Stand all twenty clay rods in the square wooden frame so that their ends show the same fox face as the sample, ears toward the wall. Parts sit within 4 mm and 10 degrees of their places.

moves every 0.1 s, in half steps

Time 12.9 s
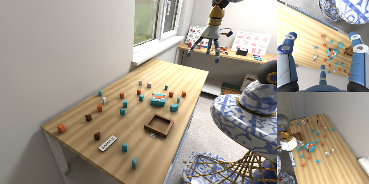C532 R590562439500600499442499419142t500418647i571541647m429541647e647477385

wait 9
R501500502
R503506509500508500500t500506500i495497500m505497500
R509514520502516499500t500512500i490494500m510494500
R515528539502532499500i490494500m510494500
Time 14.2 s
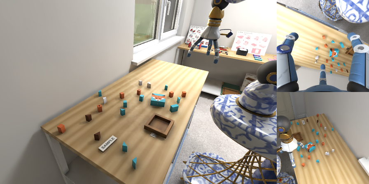C532 R591564441500600500437500422136t500424647i566538647m434538647e646477386

R521538556500546500500t500509499i491495499m509495499
R527544567500552500500t500506500i491495500m509495500
R526544565500550500500t500505500i490495500m510495500
R520534548502540499500t500506500i490494500m510494500
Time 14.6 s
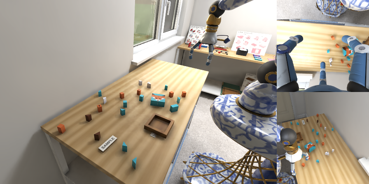C532 R596572454500600499414500448111t500434647i554531647m446531647e639477393

R512520530502526499500t500507500i490494500m510494500
R507508515503512501500t500508500i490494500m510494500
Rt500508500i490494500m510494500
R500500500t500508500i490494496m510494496
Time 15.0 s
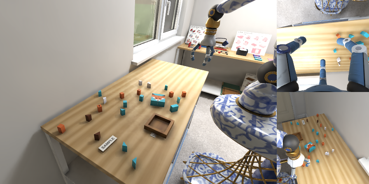C532 R598575458500600500409500459087t500443647i542525647m457525647e637478395

Rt500508500i490494492m510494492
Rt500509500i490494488m510494488
Rt500509498i490494489m510494489
Rt500512493i491495493m509495493
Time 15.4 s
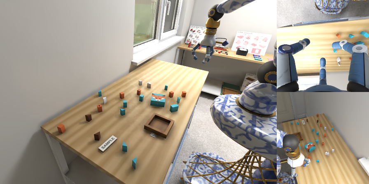C532 R598575458500600500409500459060t500454646i529517636m471517636e637478395

Rt500512490i496498497m504498497 B500505501
Rt500513488i497498499m503498499 B501513503
Rt500511492 B502522505
Rt500506499i496498498m504498498 B503530506
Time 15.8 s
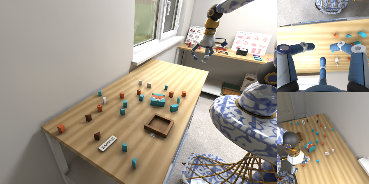C532 R594575453500600500409500458042t500469634i524514633m476514633e634478391

Rt500504502i487493494m513493494 B503538508
Rt500495502i499500500m501500500 B504544510
Rt500499498i503501502m497501502 B504549511
Rt500504496i504502502m496502502 B504553511
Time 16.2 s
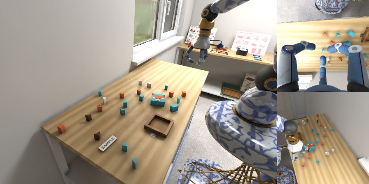C532 R580575438500600500410500456035t500469635i520512631m480512631e622478377

Rt500504497i504502501m496502501 B504556512
B505556512
B505555512
B504553511
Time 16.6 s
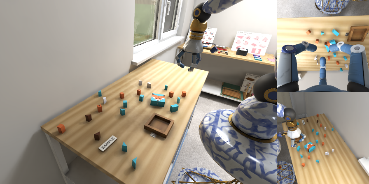C532 R563575418500600500412500452037t500473632i523513632m477513632e607478358

B503548510
B503543509
B503536508
B503528506
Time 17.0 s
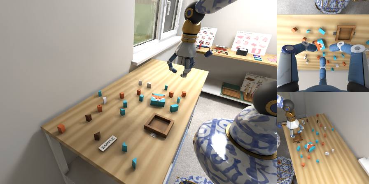C532 R550575401500600500413500450038t500473632i524513632m476513632e596478343

B502519504
B501510502
hold
hold
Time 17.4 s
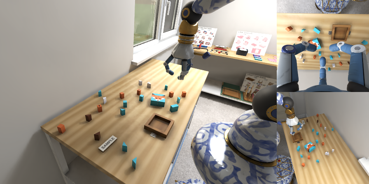C532 R547575396500600500414500449038t500473632i524513632m476513632e593478339

hold
hold
R500524500
R503550503500502500500
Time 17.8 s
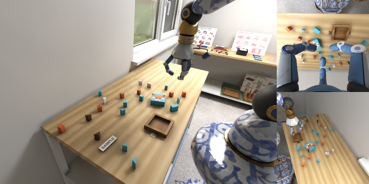C532 R547577397500600500414500450038t500473632i524513632m476513632e592478339

R516566515500508500500
R533568527500514500500
R541578536500518502500
R539586536500518502500
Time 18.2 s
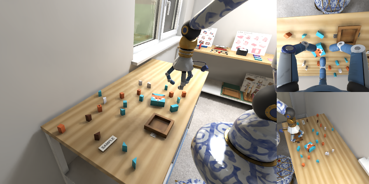C532 R552592401500600499410499457038t500473632i524513632m476513632e586480346

R524582523502512500500
R510570508
R502558500
R500550500
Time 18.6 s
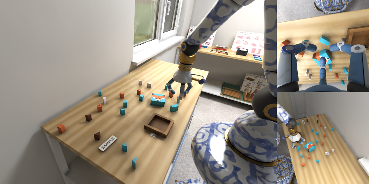C532 R556607404500600500407500462038t500473632i524513632m476513632e578483356

R500538500
R500530500
R500516498
hold
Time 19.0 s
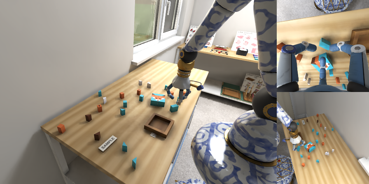C532 R555614405500600500407500462038t500473632i524513632m476513632e575486360

hold
hold
R500512502
R500526502498500500500
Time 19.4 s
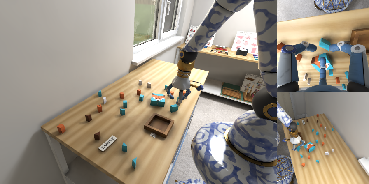C532 R555615404500600500407500462038t500473632i524513632m476513632e575486360

R500530500
R500526500
R502516498
R500506500
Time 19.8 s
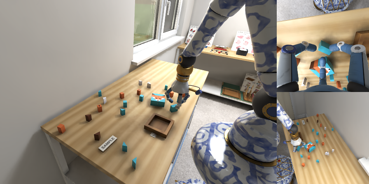C532 R555620404500600499407500462038t500473632i524513632m476513632e572489364

hold
hold
R500506500500498500500t500506500i496498500m504498500
R500512500
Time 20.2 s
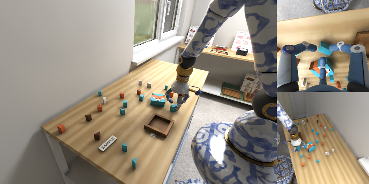C532 R555621404500600499408500462034t500476632i522513632m478513632e572489365

R500516500502498500500
R500516500t500503500i496498500m504498500
Ri496498500m504498500
Rt500502500i496498500m504498500
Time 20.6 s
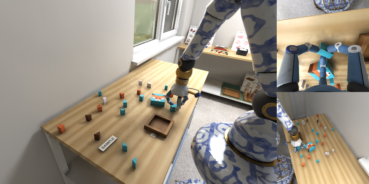C532 R555623404500600500408500461025t500480632i518510632m482510632e571490366

R500500500t500503500i496498500m504498500
Rt500503500i496498500m504498500
Rt500501500i501500500m499500500
Rt500500499i497498498m503498498
Rt500501498i496498497m504498497
R498498498t500502499
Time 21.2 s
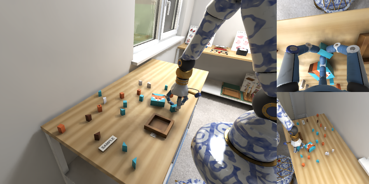C532 R555623404500600500408500461021t500481632i516509632m484509632e571490366

R490492492500494500500t500502499
R477482479500486500500
R452468460500472500500
R431458442500460500500
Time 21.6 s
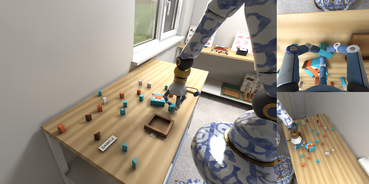C532 R550620400500600500413500452021t500482632i516509632m484509632e571488362

R423450433500452500500i495498498
R421448432498452500500
R421462434498452500500
R424484437498454500500
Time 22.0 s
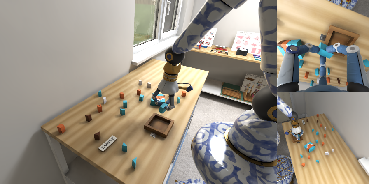C532 R534610386500600500434500425021t500482632i516509633m483509632e572484351

R441502450498464500500
R462512468498478500500
R484510485
R495504497500498502500
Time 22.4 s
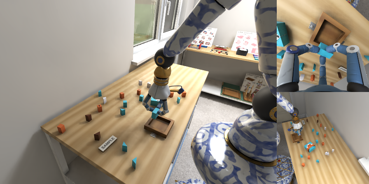C532 R525612378500600500449500414021t500482632i516509633m483509632e568485350

R500500500500500502500
hold
hold
R502504502496500499500
